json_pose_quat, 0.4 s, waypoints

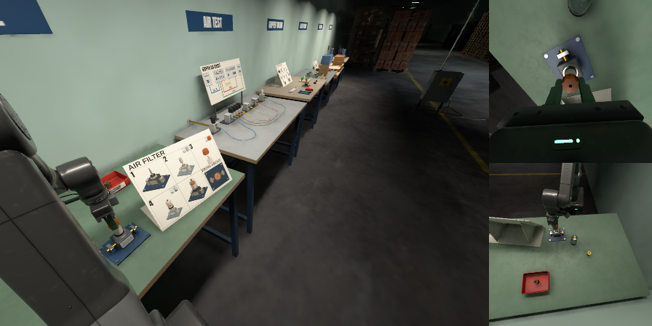R 505 -94 124, 0 0 -100, 98 -18 0, 32. Base. Camera -113 -68 677, 51 -63 -58, -77 -63 0
{"arm": {"position": [0.505, -0.094, 0.124], "rotation": [0.001, -0.767, -0.642, 0.000], "gripper": 0.032}, "base": [0.000, 0.000, 0.000]}

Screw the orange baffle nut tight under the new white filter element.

{"arm": {"position": [0.505, -0.094, 0.123], "rotation": [0.001, -0.849, -0.529, 0.000], "gripper": 0.044}}
